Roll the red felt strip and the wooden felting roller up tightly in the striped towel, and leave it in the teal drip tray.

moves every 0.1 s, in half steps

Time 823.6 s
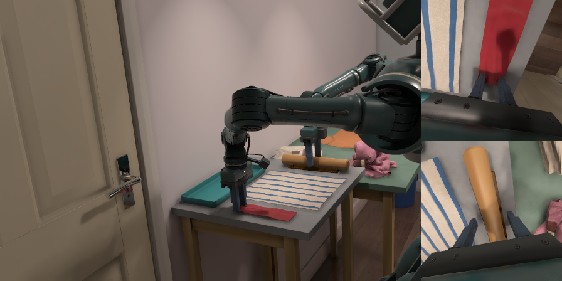C515 R576633640500600500554500584066e641562673 L507640569500600500447500415025e517552501

R494514502500500500462 L500506497500500500490
R497508500 L500506497498500501490
L500508497497500500493
L500506497499500498494
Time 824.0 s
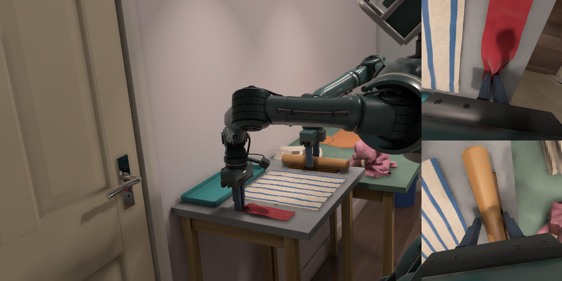C515 R575635640500600500554500584045e640563673 L507640569500600500446500416007e517552501

R497502500 L500504497
L500494497500494500500
R498498497 L502482496498488501500
R498492497 L504462499500482500500
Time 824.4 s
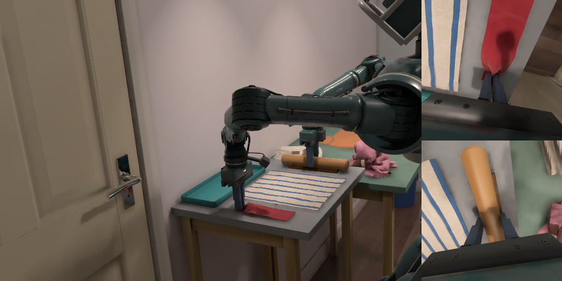C515 R575635641500600501554499584037e640563673 L508638568500600500450500413005e517551500

R498484497 L507446499500476500490
R499474498 L509436498500470500500e509462488
R500464500 L510434500500464500500e511456491
R501458502 L512434503500462500500e511460491
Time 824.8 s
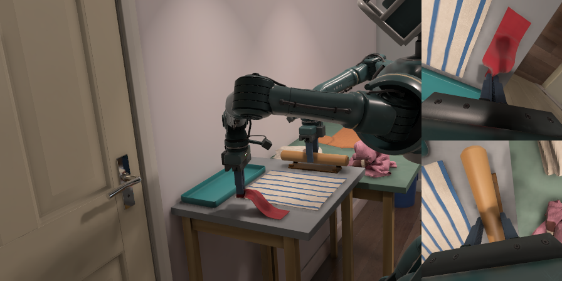C515 R575630640500600500554500584037e641561673 L509625568500600500470500405003e519544497

R500460500 L515436506500464500500
R500468500 L517438512500464500500
R500480500 L520440515500464500500
R500490500 L523442520500464500500
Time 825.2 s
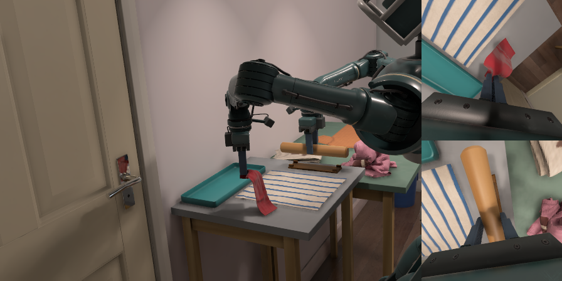C515 R575624640500600500554500584037e642558673 L513611570500600500497500400003e521537497

R500496500 L526448523500464500500
L527460525500462500500
L527470527500462500500
L529482531502464499500
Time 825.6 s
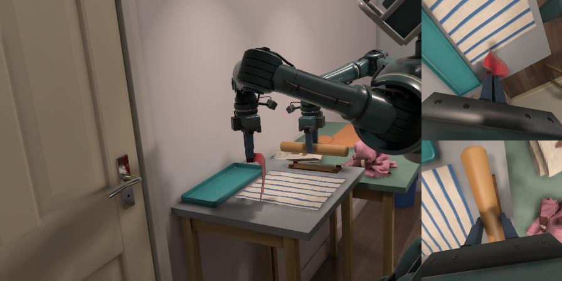C515 R575623640500600500554500584037e642558673 L519602576500600500525500403003e523531502

L530490535502464499500e510480533
L532496538503464498500e511482537
L534496540503464498500
L536496546506464498500
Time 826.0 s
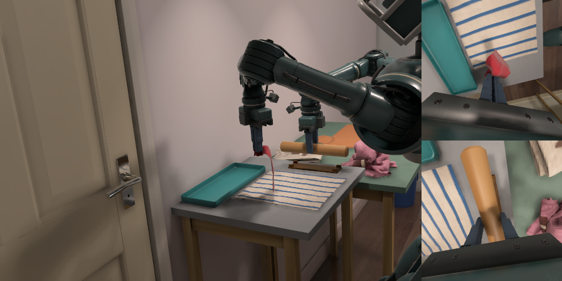C515 R575623640500600500554500584037e642558673 L526601584502600501550500413003e525528509

L538498552508464497500
L543500558508464494500
L546498563507464492500
L551498575507466492500e521494560
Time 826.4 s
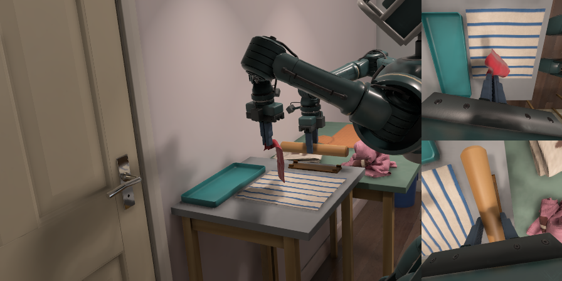C515 R575623640500600500554500584037e642558673 L535600596505600507571502430003e527527519

L554502579508470491500e525496567
L550506577508476494500
L544510570508484494500
L532508551506490495500
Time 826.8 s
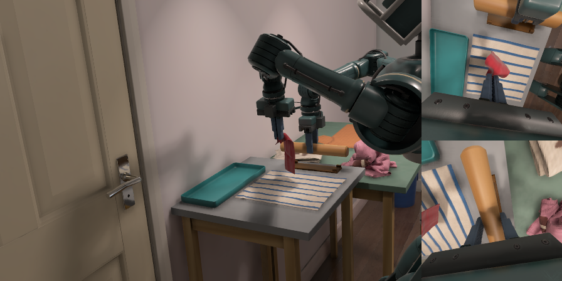C515 R575623640500600500554500584037e642558673 L545601611508599512582500443003e532527533

L521506534503494498500
L511502517
hold
hold
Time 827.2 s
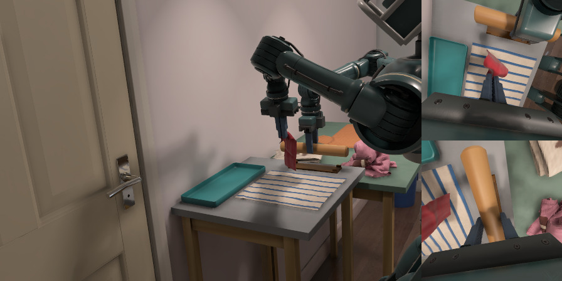C515 R575623640500600500554500584037e642558673 L549602617509599514584500446003e534529537

hold
hold
hold
L499514498
